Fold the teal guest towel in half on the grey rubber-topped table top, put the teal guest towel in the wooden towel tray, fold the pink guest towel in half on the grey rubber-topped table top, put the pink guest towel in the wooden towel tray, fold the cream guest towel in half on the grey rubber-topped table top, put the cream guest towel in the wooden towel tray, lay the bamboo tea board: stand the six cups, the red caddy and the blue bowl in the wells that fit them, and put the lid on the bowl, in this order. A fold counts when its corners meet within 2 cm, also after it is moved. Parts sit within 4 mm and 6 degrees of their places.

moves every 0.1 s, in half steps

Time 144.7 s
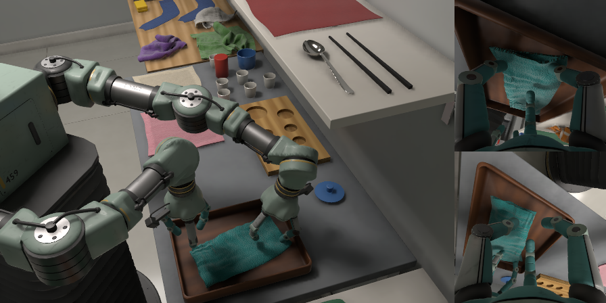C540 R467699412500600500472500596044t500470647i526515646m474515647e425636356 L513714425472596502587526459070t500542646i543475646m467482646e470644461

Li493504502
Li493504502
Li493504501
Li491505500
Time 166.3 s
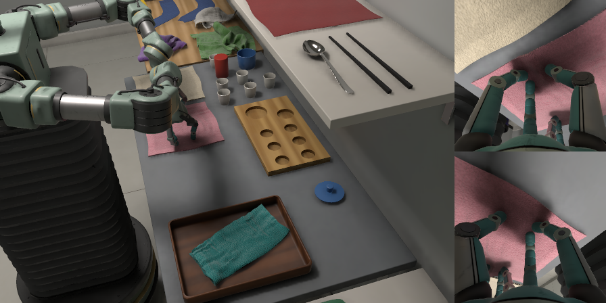C540 R445719527500600500404500473035t500448647i510506647m490506647e446643459 L434719566501600500596499527025t500537647i511494647m490494647e399642625

Rt500516500
Rt500506504
Rt500515501
Rt500516499
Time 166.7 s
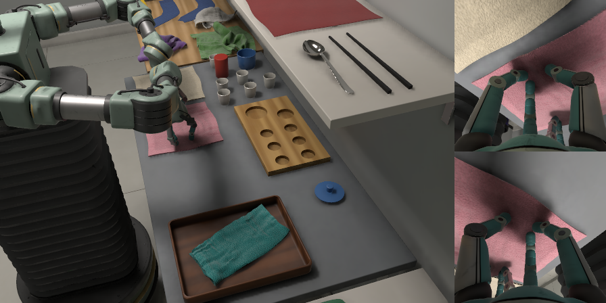C540 R445719527501600501404501473030t500456649i511506647m490507647e446642459 L434719566501600500596499527025t500536647i511494647m490494647e399642625

Rt500520498
Rt500518498
Rt500517498
Rt500517497
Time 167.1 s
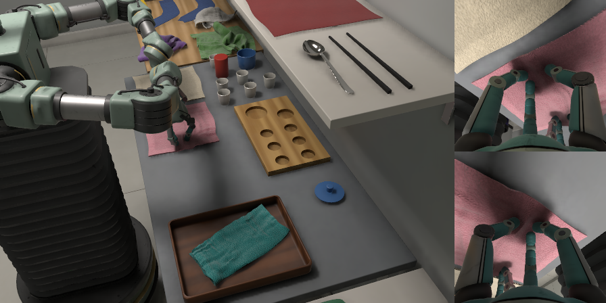C540 R445719527501600501404501473019t500473648i511507647m490507647e446642459 L434719566500600500596499527025t500536647i511494647m490494647e399642625

Rt500517496
Rt500516496
Rt500516495
Rt500515494
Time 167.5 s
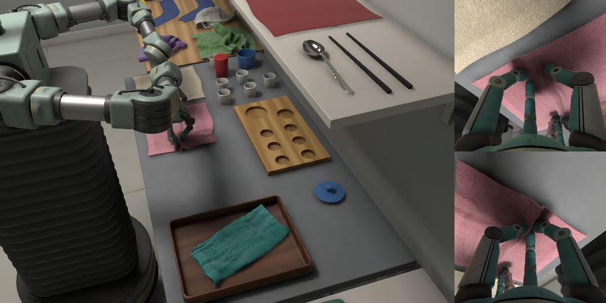C540 R445719527500600500404501473008t500488645i510506647m490506647e446643459 L434719566501600500596499527024t500536647i511494647m490494647e399642625

Rt500516493
Rt500516492
Rt500516492
Rt500516491
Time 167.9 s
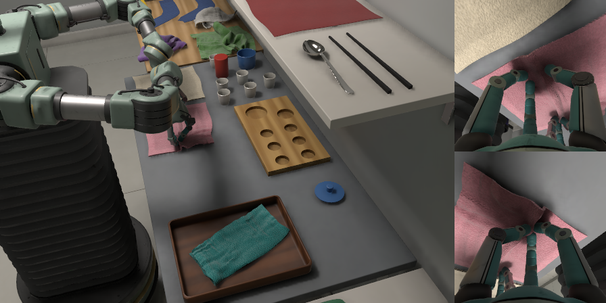C540 R445719527501600501404501473007t500493644i511509647m490509647e446643459 L434719566500600500596500527024t500536647i511494647m490494647e399642625

hold
Lt500494500
Lt500493503
Lt500486499
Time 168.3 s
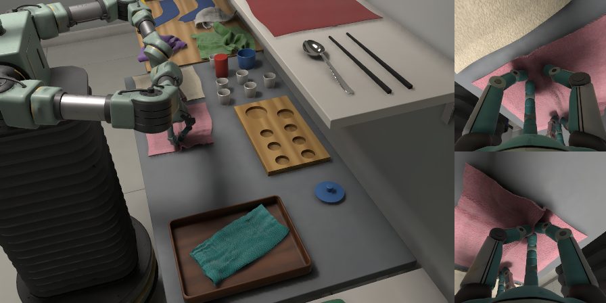C540 R446719527501600501404501473007t500494644i511509647m490510647e446642459 L434719566501600500596499527023t500533649i511493647m490494647e399642625

Lt500484497
Lt500481495
Lt500483496
Lt500485496
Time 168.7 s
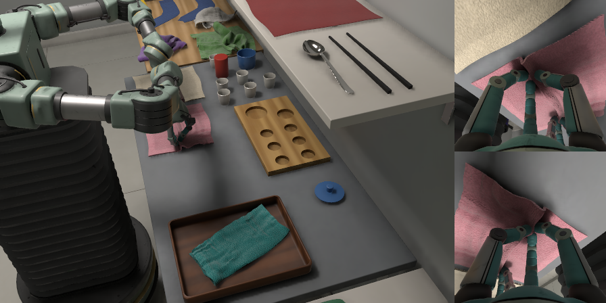C540 R446719527501600501404501473007t500494644i511509647m490510647e446642459 L434719566501600500596499527011t500516646i511494647m490494646e399642625

Lt500485495
Lt500484494
Lt500484493
Lt500484492
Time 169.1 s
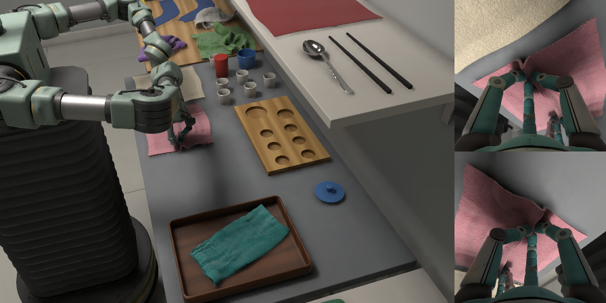C540 R446719527501600501404501473007t500494644i511509647m490510647e446642459 L435719566501600500596499527009t500510645i511492647m491491647e399642625

Lt500483492
Lt500483491
Lt500483491
hold
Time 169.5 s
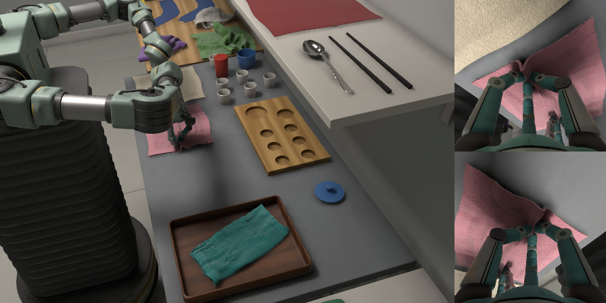C540 R446719527501600501404501473007t500494644i511509647m490510647e446642459 L435719566501600500596499527008t500508645i510490647m491489647e399642624

hold
R492498497 L492498499
R492492497 L492490499
R492480497 L492478499
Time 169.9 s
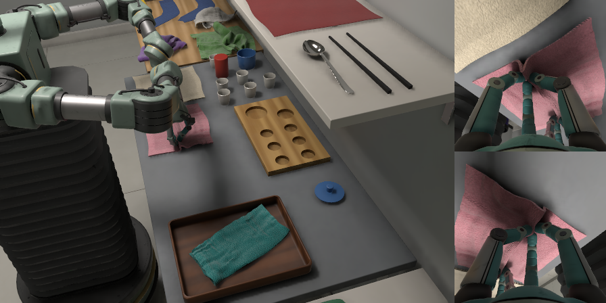C540 R445719527500600500404500473007t500495643i511510648m490510648e446642459 L434719566501600500596499527008t500507645i510489647m492489647e399642625

R495468497 L493468501
R496452498 L494454500t500485491
R496442498 L494444500
R492432497 L492432497
